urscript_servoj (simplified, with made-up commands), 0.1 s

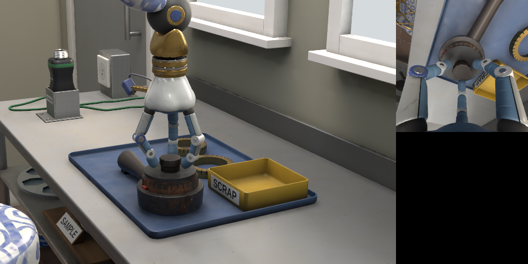R joints -30 20 -35 111 15 52 -7, 473 6 95, 1 0 -100, 100 -9 1, 47, tips 0 -31 146, 27 16 147, -27 16 146. Torso joints 469. Camera -73 -945 481, 51 81 -30, 85 -53 1
servoj([-0.5286, 0.3554, -0.6125, 1.9419, 0.2571, 0.9117, -0.1171])
rq_move(170)
set_thumb([0.000, -0.031, 0.146])
set_index([0.027, 0.016, 0.147])
set_middle([-0.027, 0.016, 0.146])
set_torso([0.469])

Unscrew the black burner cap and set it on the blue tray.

servoj([-0.6012, 0.3842, -0.7075, 1.9354, 0.3125, 0.9308, 0.2892])
set_thumb([0.000, -0.031, 0.147])
